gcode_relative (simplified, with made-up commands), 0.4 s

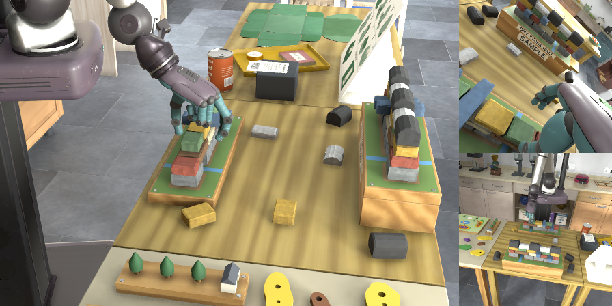R 357 -174 108, 1 0 -100, 96 -26 1, 64, tips 15 7 124, 24 86 126, 6 86 125, -10 41 61, -22 40 56. Base. Camera 332 -1174 627, 7 87 -49, 100 -8 0

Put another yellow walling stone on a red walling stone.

G91 G1 X59.9 Y-57.6 Z-10.0 A0.0 B0.1 C-0.3 S63.4
M100 (thumb) -0.1 1.2 0.1
M100 (ring) 0.0 0.0 2.3
M100 (little) -0.3 -0.5 2.5
